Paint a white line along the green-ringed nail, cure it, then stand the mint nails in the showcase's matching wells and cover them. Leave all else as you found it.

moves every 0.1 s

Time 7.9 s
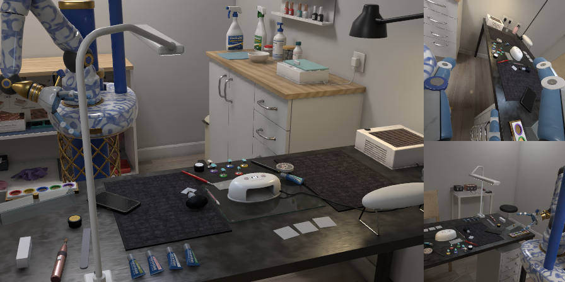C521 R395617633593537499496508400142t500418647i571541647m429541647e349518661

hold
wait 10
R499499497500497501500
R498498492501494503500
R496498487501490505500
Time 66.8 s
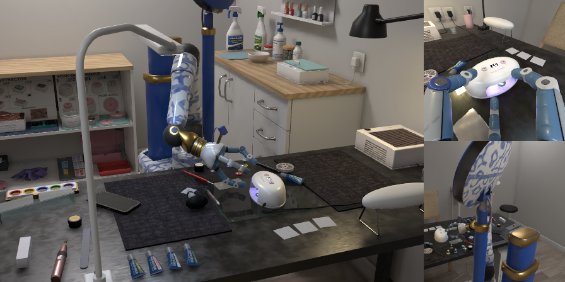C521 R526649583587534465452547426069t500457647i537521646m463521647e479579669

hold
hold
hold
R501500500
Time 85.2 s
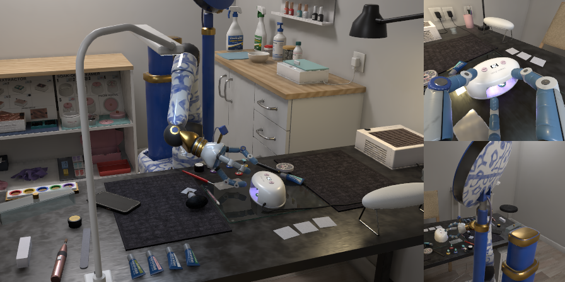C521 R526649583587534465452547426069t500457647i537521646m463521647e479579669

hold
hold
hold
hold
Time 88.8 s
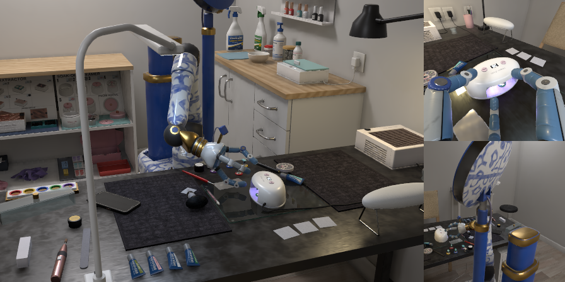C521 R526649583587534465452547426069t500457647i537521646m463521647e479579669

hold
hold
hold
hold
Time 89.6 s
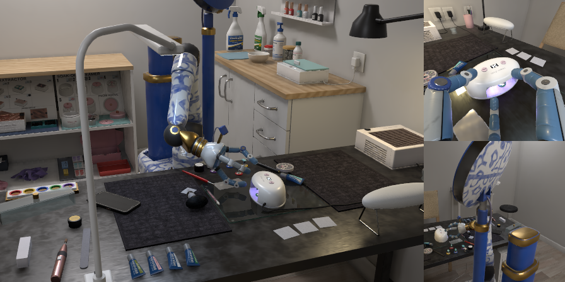C521 R526649583587534465452547426069t500457647i537521646m463521647e479579669

hold
hold
hold
hold
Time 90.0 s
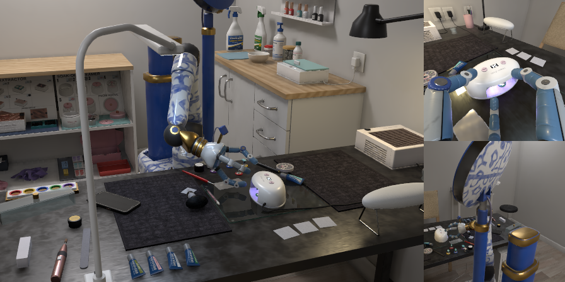C521 R526649583587534465452547426069t500457647i537521646m463521647e479579669

hold
hold
hold
hold
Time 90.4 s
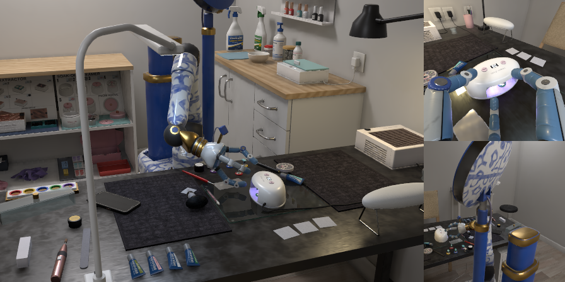C521 R526649583587534465452547426069t500457647i537521646m463521647e479579669

hold
hold
hold
hold
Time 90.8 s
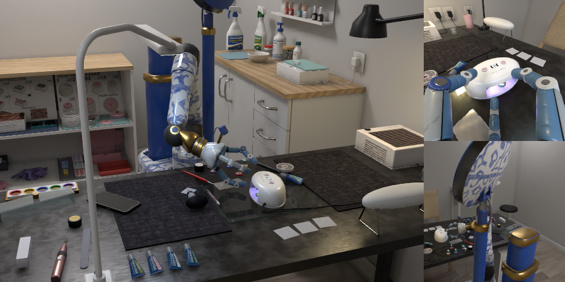C521 R526649583587534465452547426069t500457647i537521646m463521647e479579669

hold
hold
hold
hold
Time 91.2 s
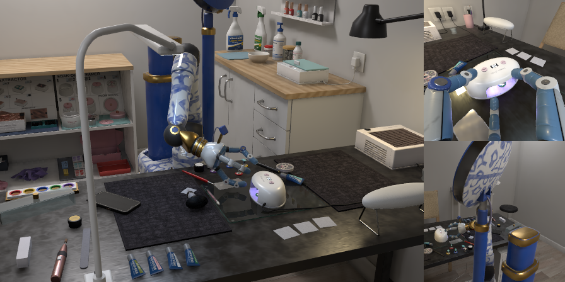C521 R526649583587534465452547426069t500457647i537521646m463521647e479579669

hold
hold
hold
hold
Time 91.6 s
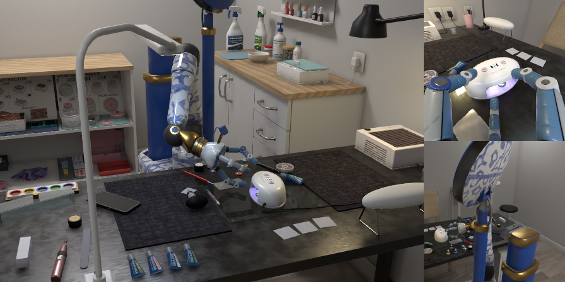C521 R526649583587534465452547426069t500457647i537521646m463521647e479579669

hold
hold
hold
hold
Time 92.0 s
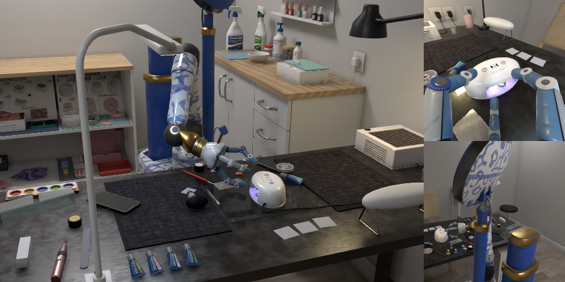C521 R526649583587534465452547426069t500457647i537521646m463521647e479579669

hold
hold
hold
hold
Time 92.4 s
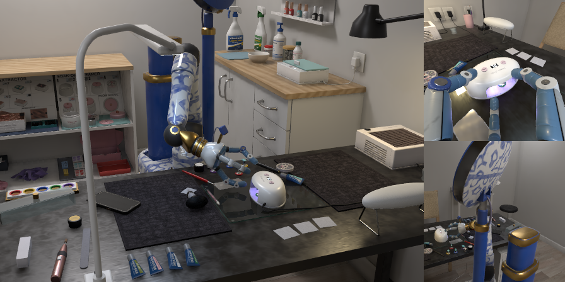C521 R526649583587534465452547426069t500457647i537521646m463521647e479579669

hold
hold
hold
hold
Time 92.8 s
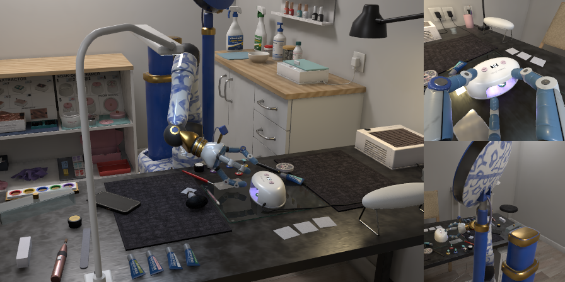C521 R526649583587534465452547426069t500457647i537521646m463521647e479579669

hold
hold
hold
hold
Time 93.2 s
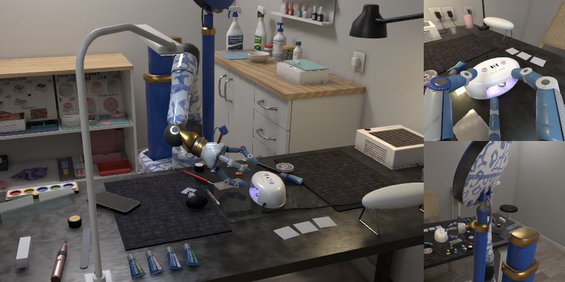C521 R526649583587534465452547426069t500457647i537521646m463521647e479579669

hold
hold
hold
hold
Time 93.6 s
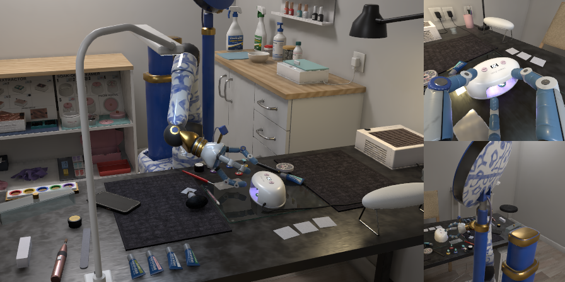C521 R526649583587534465452547426069t500457647i537521646m463521647e479579669

hold
hold
hold
hold
